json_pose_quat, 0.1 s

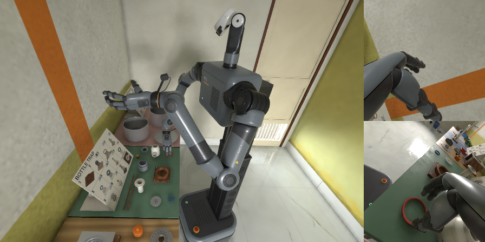R 277 -260 36, 0 0 -100, 25 97 0, 55, tips 17 11 124, 27 83 124, 6 83 124, -13 40 66. L 535 15 679, 51 -85 14, -85 -48 22, 96, tips 17 13 122, 29 -106 123, 6 -107 125, -18 -107 121. Base. Camera 501 663 930, -28 -79 -54, -95 30 4
{"right": {"position": [0.277, -0.260, 0.036], "rotation": [0.001, -0.127, -0.992, 0.000], "gripper": 0.055, "thumb": [0.017, 0.011, 0.124], "index": [0.027, 0.083, 0.124], "middle": [0.006, 0.083, 0.124], "ring": [-0.013, 0.040, 0.066]}, "left": {"position": [0.535, 0.015, 0.679], "rotation": [0.441, 0.603, -0.257, 0.612], "gripper": 0.096, "thumb": [0.017, 0.013, 0.122], "index": [0.029, -0.106, 0.123], "middle": [0.006, -0.107, 0.125], "ring": [-0.018, -0.107, 0.121]}, "base": [0.000, 0.000, 0.000]}

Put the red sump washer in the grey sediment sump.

{"right": {"position": [0.275, -0.259, 0.031], "rotation": [0.001, -0.132, -0.991, 0.000], "ring": [-0.013, 0.040, 0.067]}, "left": {"position": [0.536, 0.015, 0.679]}}
